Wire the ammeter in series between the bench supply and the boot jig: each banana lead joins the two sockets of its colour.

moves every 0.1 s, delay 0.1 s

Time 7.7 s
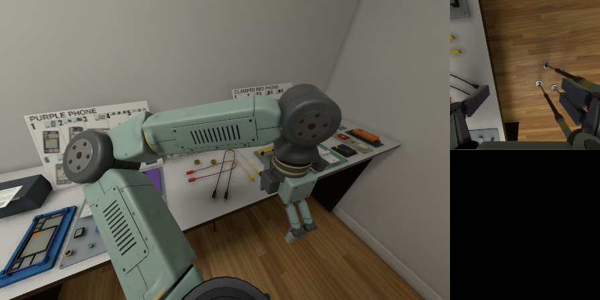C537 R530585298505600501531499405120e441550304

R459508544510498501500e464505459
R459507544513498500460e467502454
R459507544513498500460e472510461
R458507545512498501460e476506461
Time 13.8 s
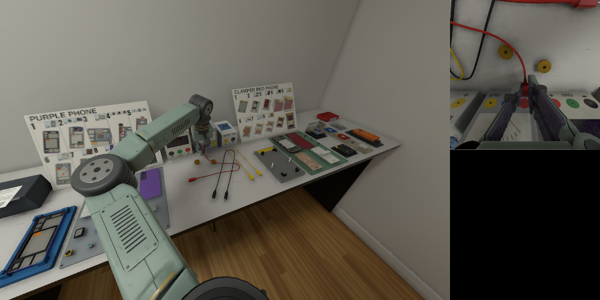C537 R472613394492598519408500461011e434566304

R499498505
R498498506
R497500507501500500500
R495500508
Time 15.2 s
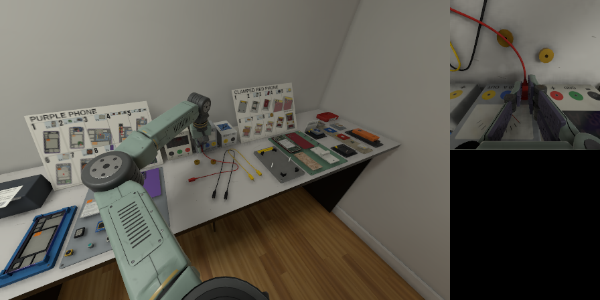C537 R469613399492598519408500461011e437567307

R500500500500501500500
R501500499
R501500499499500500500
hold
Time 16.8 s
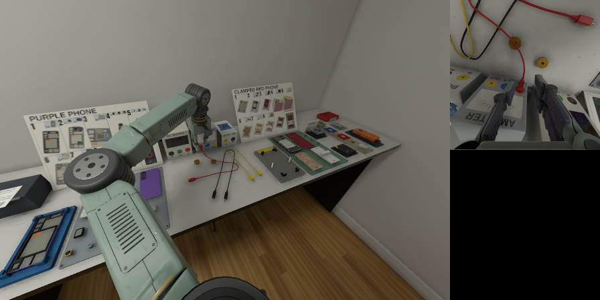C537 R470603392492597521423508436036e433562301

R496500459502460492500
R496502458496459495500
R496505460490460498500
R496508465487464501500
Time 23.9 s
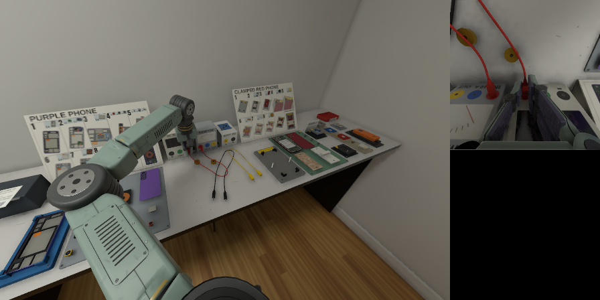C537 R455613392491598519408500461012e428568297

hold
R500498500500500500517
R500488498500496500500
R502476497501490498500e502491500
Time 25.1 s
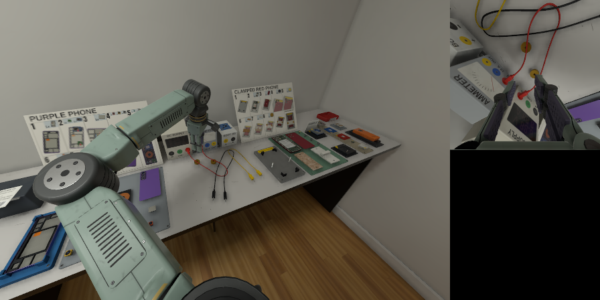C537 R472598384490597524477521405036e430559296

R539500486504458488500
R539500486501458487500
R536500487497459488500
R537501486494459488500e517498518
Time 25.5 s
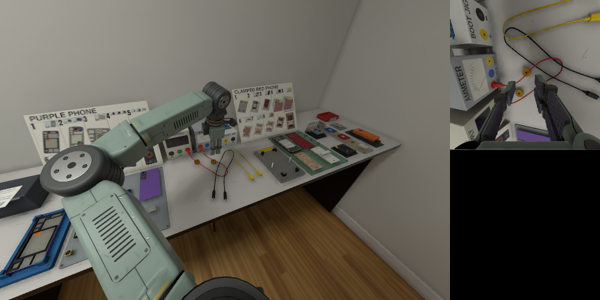C537 R487598379491596525532527409036e433556299

R537500486491459488500
R537500486489459489500
R536501486487459492500
R536503486486459494500
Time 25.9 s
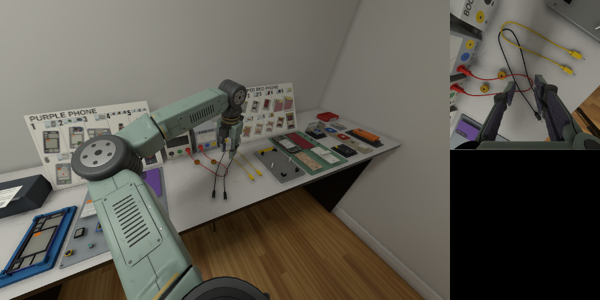C537 R504598373497600509585507448036e441555307

R533507487486461496500
R531511488487462497500
R526515490489466499500
R520517492491471501500
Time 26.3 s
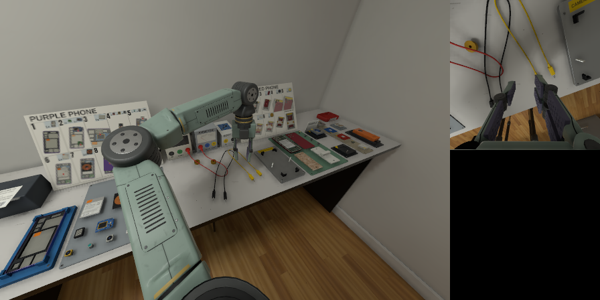C537 R519601367505599489600496504036e450554313

R514516494494478501500
R511514496496484501500
R506509498498492501500
R503505499
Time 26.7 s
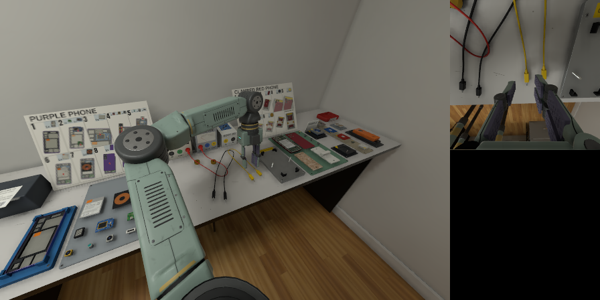C537 R526608364508598481593500538036e453555316

hold
hold
hold
R500505500500500500486
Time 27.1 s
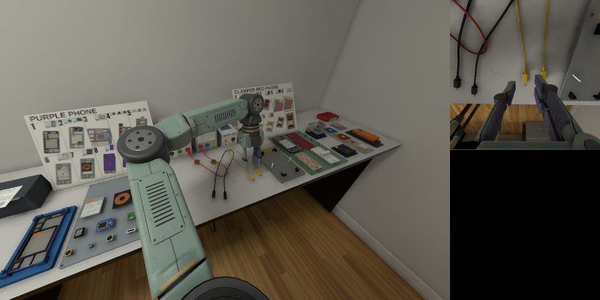C537 R526609364508598481592500540036e454556316

R500511499
R500519499
R500523500
R501521500
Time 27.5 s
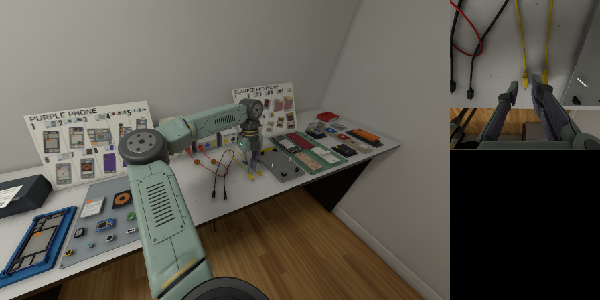C537 R526615364508598481592500540022e453558317

R500518500
R500511500501501500500
R500506500
hold
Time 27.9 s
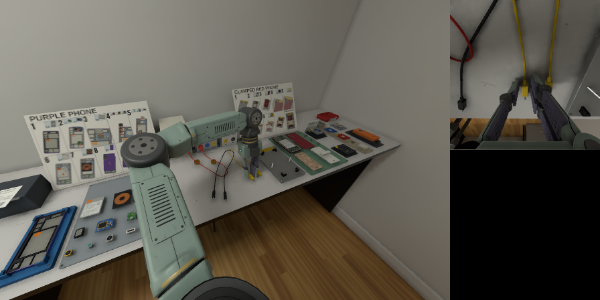C537 R526621364508598481592500539022e452561317

hold
R500501500500500500478
hold
hold
hold
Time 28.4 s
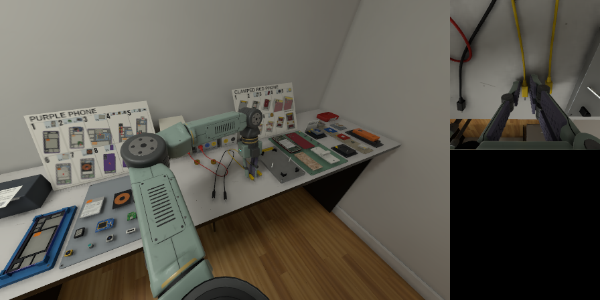C537 R527621364508598482592500539014e452561317

hold
hold
hold
hold
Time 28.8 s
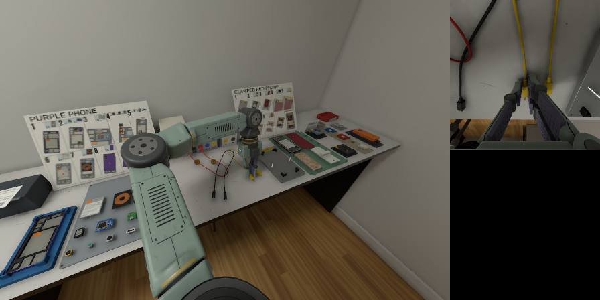C537 R527622364508598481592500539011e452561317

hold
hold
R499491501501506499500
R498482503503515498500
R498476505507526497500
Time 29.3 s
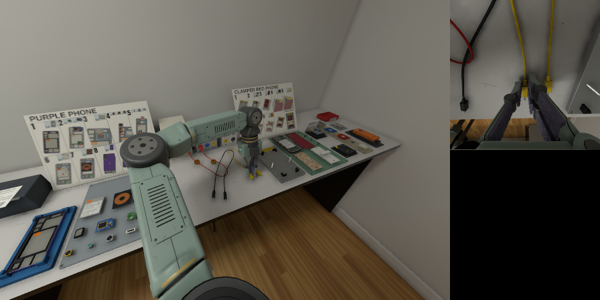C537 R526620364508598482593499536011e452561317

R498475506511534498500
R497475507514539499500
R495478509515539501500
R492482514515540503500
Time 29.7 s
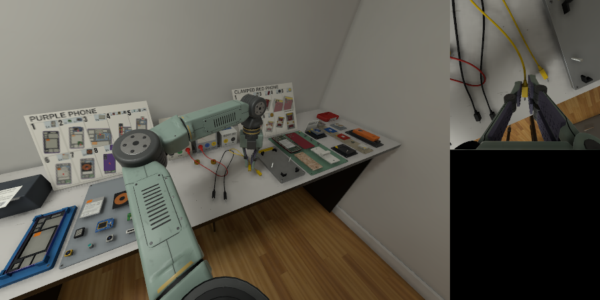C537 R525610366505600493599494490011e451557315

R491487519515539505500
R490492522514539506500
R488495524513540508500
R488498523510539510500
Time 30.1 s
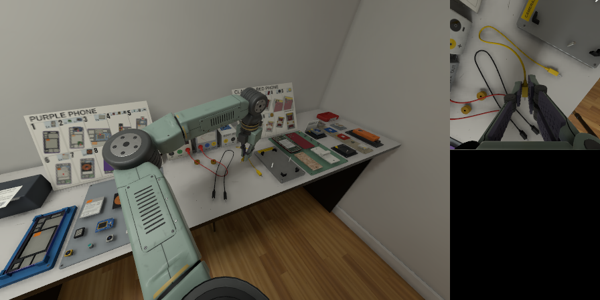C537 R521604375500599516572511431011e449556313

R488500523508540511500
R488501524504541512500
R487501525501541513500
R488503523498540512500
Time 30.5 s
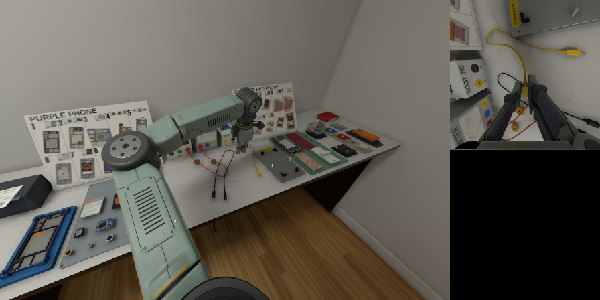C537 R516604385497597526519526405011e448557313

R489504522496541511500
R489507522494541511500
R490509522493541511500
R490513520494540510500
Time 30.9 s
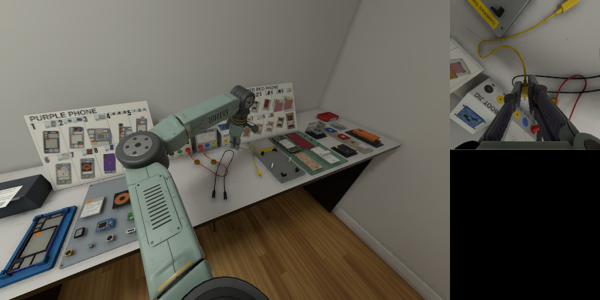C537 R511606395495598521458517411011e452559316

R491514517495538509500
R492513516497535508500
R494511515498530506500
R495508513499522504500
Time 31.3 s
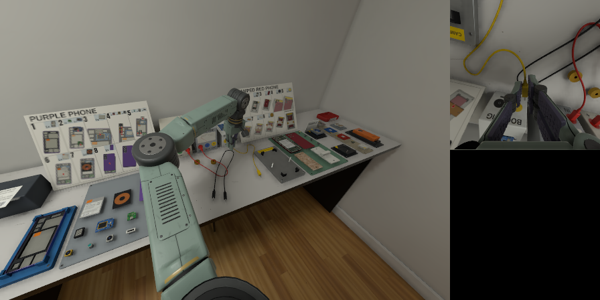C537 R507611402493598517420505440011e457563320

R495504512500514503500
R496502509501508502500
R498501504
hold
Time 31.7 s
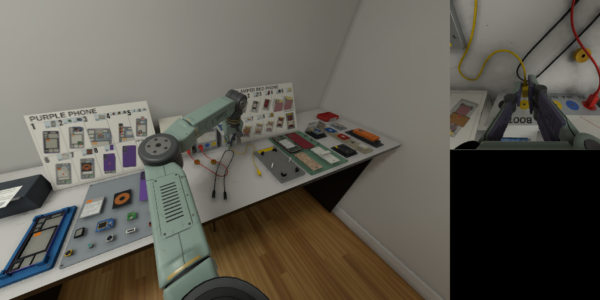C537 R505613407493598518408500461011e459564322

hold
hold
R499499504500500501500
R498498507
R498499508
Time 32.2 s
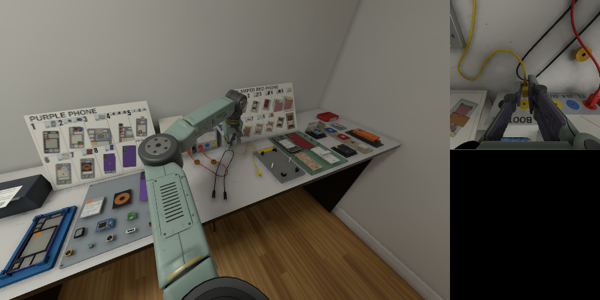C537 R505613407492598518408500461011e459564322

R497500508501500500500
R496500508
R495500509502500501500
R494500510
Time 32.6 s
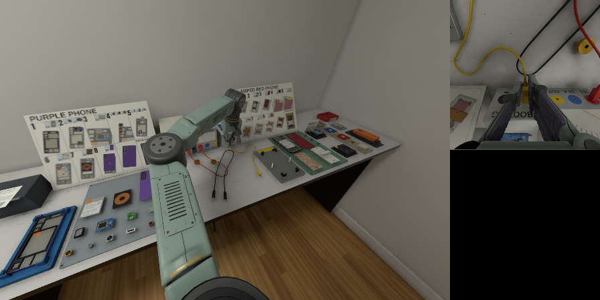C537 R504613411492598518408500461011e461564323

R494500510
R493500511503499501500
R493500511
hold
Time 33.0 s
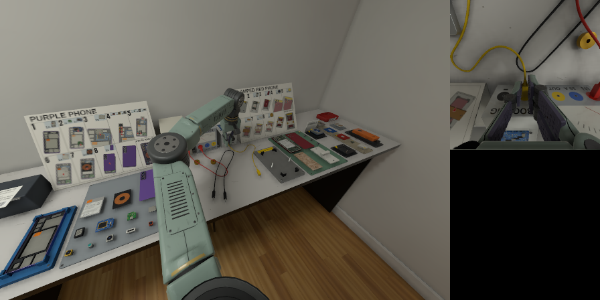C537 R503613413492598518408499461011e463565324

hold
R497500505502500500500
R499500503501501500500
R500500501
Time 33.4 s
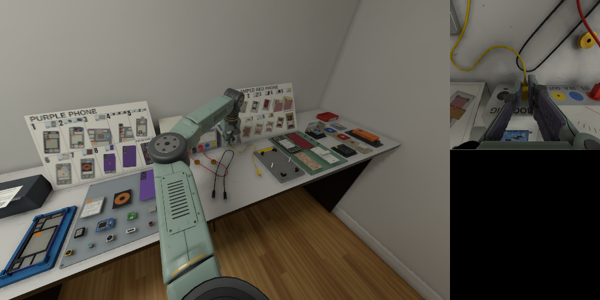C537 R503613413492598518408500461011e463565324

R501500499500501500500
hold
hold
R501500499499500500510
R501500499499500500508
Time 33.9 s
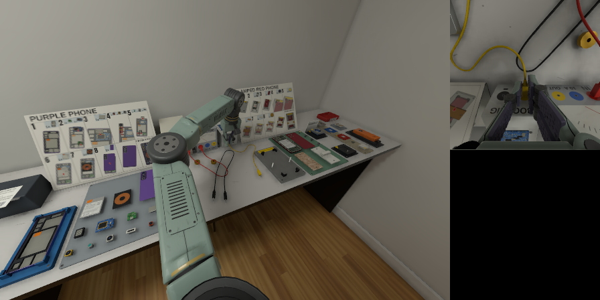C537 R503613413492598518408500461011e463565324

hold
hold
R500498500500500499517
R500489499501496499500
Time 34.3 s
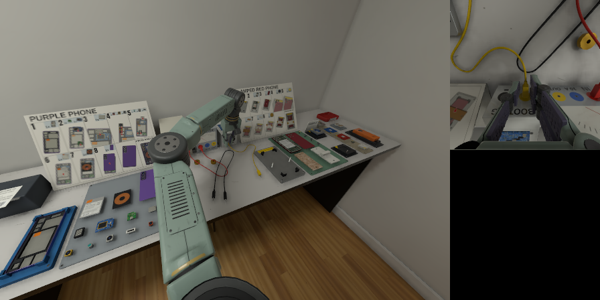C537 R503613412492598517408499461019e463565324

R500479496501490499500
R504475492501479496500
R508478489502468493500
R511485485504463492500e491496494
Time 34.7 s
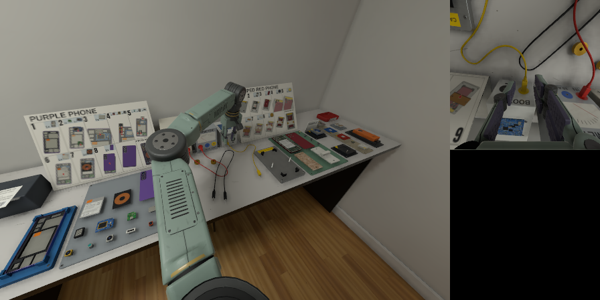C537 R504606411492598518415503447036e463561323

R515491481506461492500e487496492
R517496481508462491500e485496491
R518498480508461490500
R517499480507461489500
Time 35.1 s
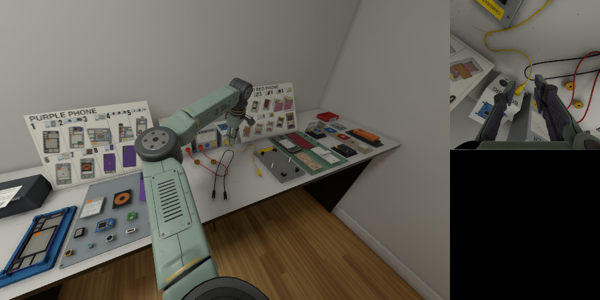C537 R510601403493597522456517412036e459558320

R517500480505461489500
R517501480502462489500
R518501480499462488500
R517500480495462489500
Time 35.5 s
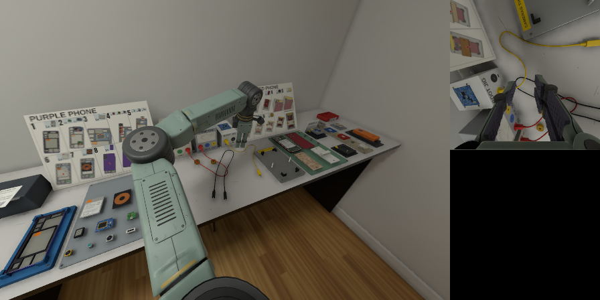C537 R516601396494596527506527404036e455557318

R517500479492462490500
R517500479489462491500
R516501480487463493500
R517503480486462495500
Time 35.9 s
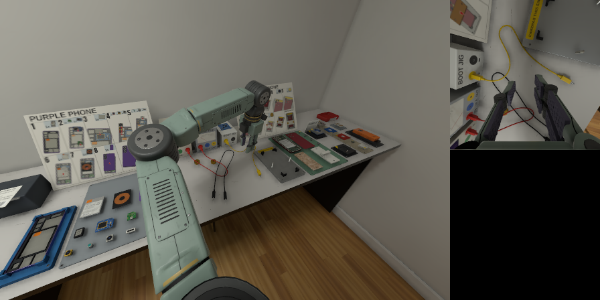C537 R525601386497599514565513425036e459556319

R517504480486462496500
R515506481486464498500
R513509482486466500500
R512510485489469502500
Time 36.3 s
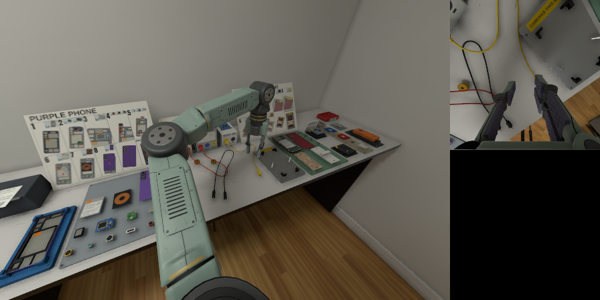C537 R531603377501600493595497469036e464556322

R510510488492473503500
R507509491495479502500
R506509493496486502500
R504507495498492501500
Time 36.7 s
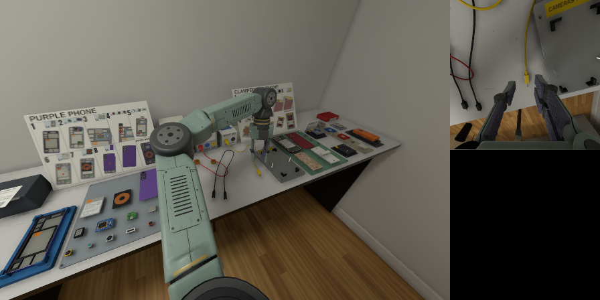C537 R536606372503598482600498507036e467557324

hold
R500501499500499500500
hold
hold
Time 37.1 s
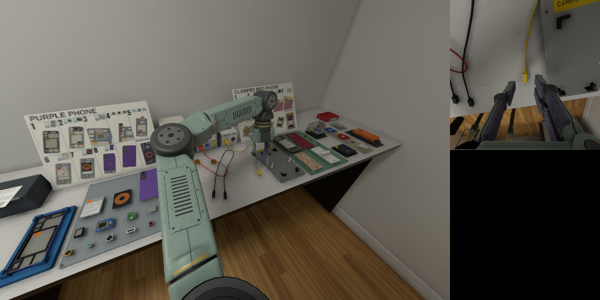C537 R537609371503598480599500517036e467558324

hold
R500505500500500500486
R500512500
R500519499500501500500
R500523499e496514502
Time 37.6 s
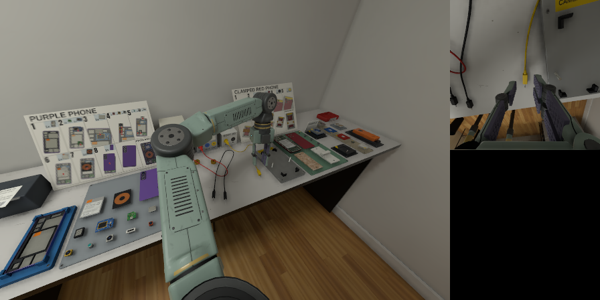C537 R537610371503598480599500517032e467559324

R500521499
R500518500
R500511500
R500506500
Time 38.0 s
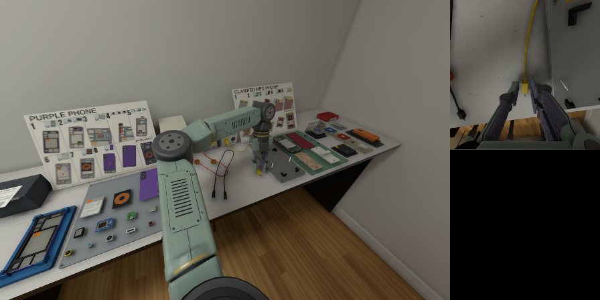C537 R537620370503598479599500516022e466564325

hold
hold
R500501500500500500478
hold
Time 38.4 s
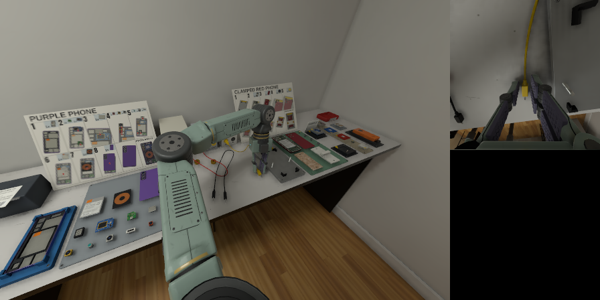C537 R537621370503598480599500516022e466565325

hold
hold
hold
hold
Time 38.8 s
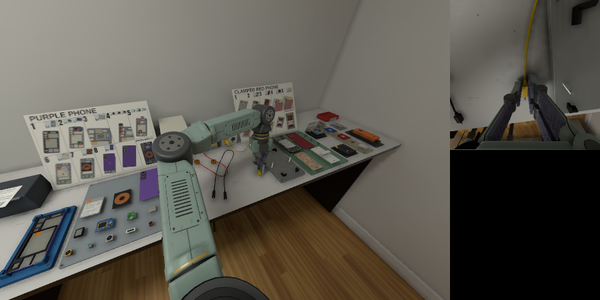C537 R537621370503598480599500516011e465565325

hold
hold
R498491501501506499500
R496481502503514498500
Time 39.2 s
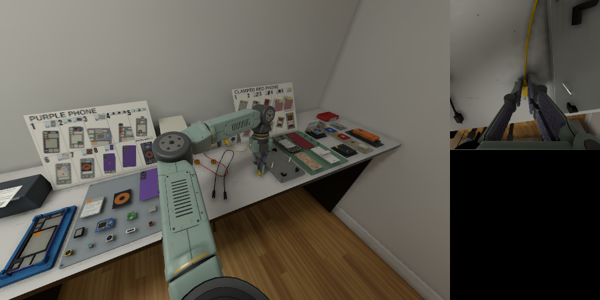C537 R537621370503598480599500515011e465565325

R495473503507523497500
R494471504510532496500
R491473506512536497500
R487476507514537499500
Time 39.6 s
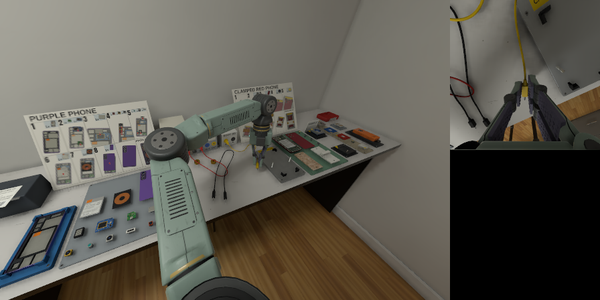C537 R535610372502599490597496477011e463560323

R482483509515536501500
R477489512515536503500
R474494514514537505500
R473498514512536506500
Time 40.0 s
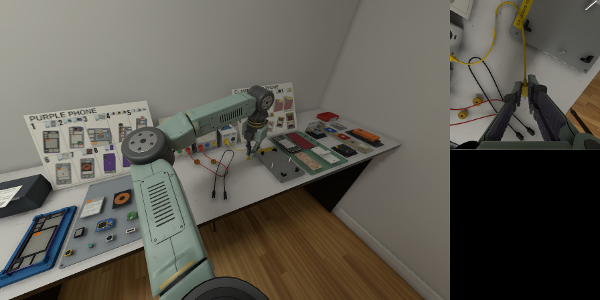C537 R527604376500600509576506435011e455557318

R472500514511537508500
R471501513508537510500
R471501513505538511500
R472501513501537511500
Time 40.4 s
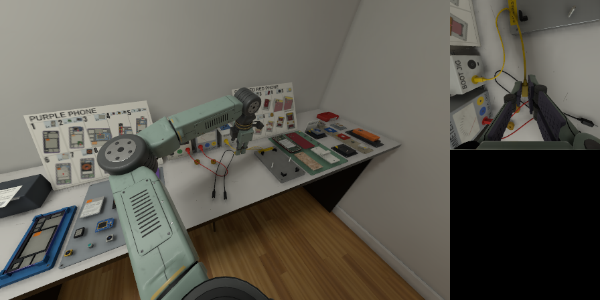C537 R514603382498597526523525406011e446559312

R472501513498538512500
R472502513496538512500
R473505514494537511500
R474509515493538511500
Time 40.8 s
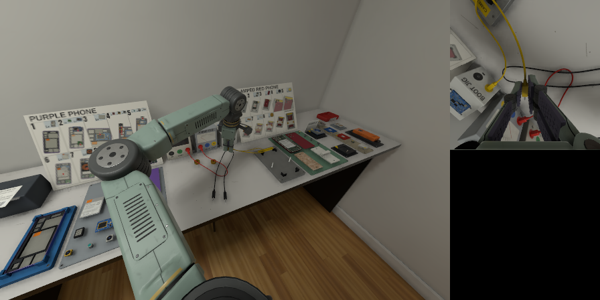C537 R502604388497597524466521408011e442560309

R478513515494538511500
R481515516495536510500
R485514515497531508500
R488513515498527506500
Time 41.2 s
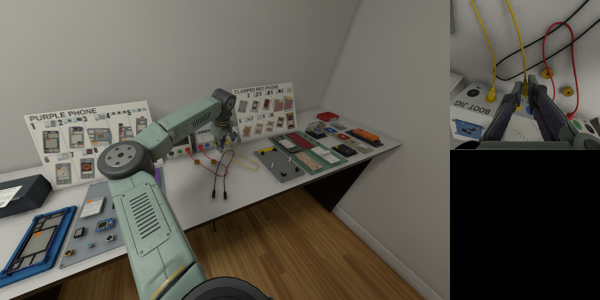C537 R494609393494598518426508433011e443563312

R491509514500521505500
R494505513501513503500
R496502508501507502500
R498501505
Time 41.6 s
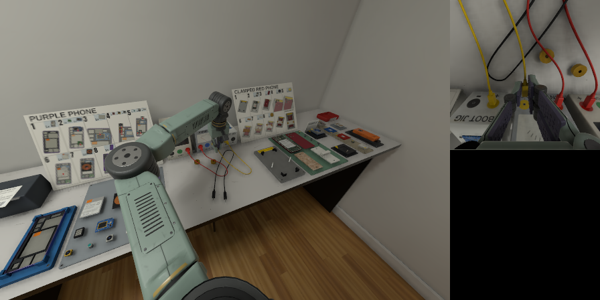C537 R490613399493598519409501459011e445565313

hold
hold
hold
R498499502
R497499505499500500500
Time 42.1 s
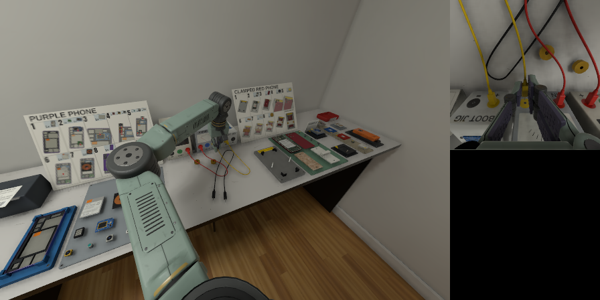C537 R489613401492598519408500462011e445565314

R497499507
R497500508500500500500
R496500508
R495500509502500501500
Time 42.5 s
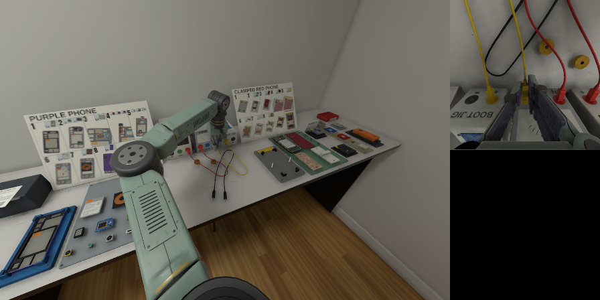C537 R488613403492598518408500462011e447565315

R495500509
R495500509502499501500
R494500510503499501500
R494500509
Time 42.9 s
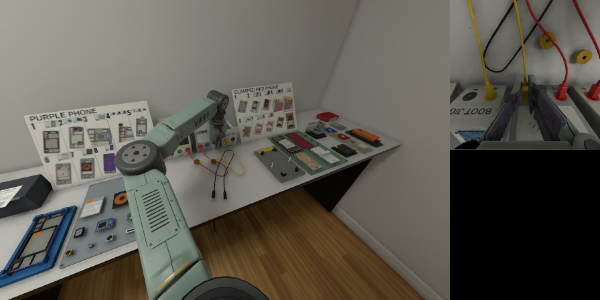C537 R487613406492598519408500461011e448566316

hold
hold
R497500505502500500500
R499500502501500500500
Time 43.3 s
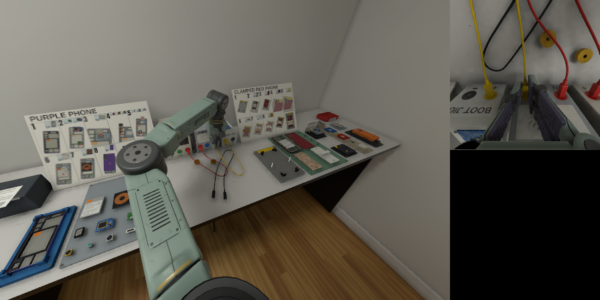C537 R487613407492598519408500461011e449566317

R501500500500500500500
R501500499499501500500
R501500499
hold
